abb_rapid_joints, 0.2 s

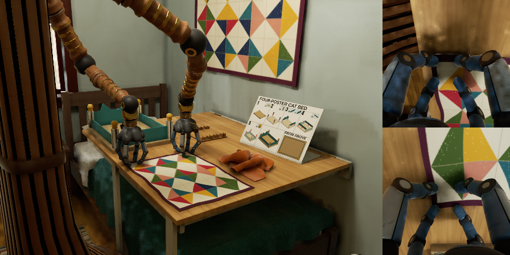R joints 25 61 -126 67 71 -48 -64, 630 -131 26, 0 0 -100, -55 84 0, 51, tips 0 -35 179, 36 0 179, 0 36 179, -36 0 179. L joints 27 36 -122 92 31 -74 -56, 334 -67 25, 0 0 -100, 84 55 0, 50, tips 0 35 179, 34 0 178, 0 -34 179, -34 0 178. Torso joints 671. Base. Camera -493 -1335 645, 67 69 -29, 72 -69 2
T_ROB_R: MoveAbsJ [24.5,60.9,-126.1,66.8,70.7,-48.2,-63.6], vmax, fine, tool0;
T_ROB_R: g_MoveTo 51.3;
T_ROB_R: Set_thumb [0.0,-35.3,178.7];
T_ROB_R: Set_index [35.9,0.0,179.0];
T_ROB_R: Set_middle [-0.3,35.6,178.7];
T_ROB_R: Set_ring [-36.0,0.5,179.2];
T_ROB_L: MoveAbsJ [26.9,35.9,-121.8,92.0,31.0,-73.7,-55.9], vmax, fine, tool0;
T_ROB_L: g_MoveTo 49.8;
T_ROB_L: Set_thumb [0.0,35.0,178.8];
T_ROB_L: Set_index [34.1,0.0,178.5];
T_ROB_L: Set_middle [0.0,-34.4,178.6];
T_ROB_L: Set_ring [-34.3,0.0,178.5];
Set_torso [671.4];
Set_base [0.0,0.0,0.0];

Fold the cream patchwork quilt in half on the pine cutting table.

T_ROB_R: MoveAbsJ [24.4,60.7,-126.0,66.3,70.7,-48.1,-63.8], vmax, fine, tool0;
T_ROB_R: g_MoveTo 51.5;
T_ROB_R: Set_thumb [0.0,-35.3,178.1];
T_ROB_R: Set_index [35.8,0.0,179.0];
T_ROB_R: Set_middle [-0.4,35.7,178.6];
T_ROB_R: Set_ring [-35.7,0.5,178.5];
T_ROB_L: MoveAbsJ [26.8,35.8,-121.8,91.7,30.9,-73.5,-55.9], vmax, fine, tool0;
T_ROB_L: Set_thumb [0.0,34.3,179.2];
T_ROB_L: Set_index [34.4,0.0,178.6];
T_ROB_L: Set_middle [0.0,-34.7,178.8];
T_ROB_L: Set_ring [-34.6,0.0,178.6];
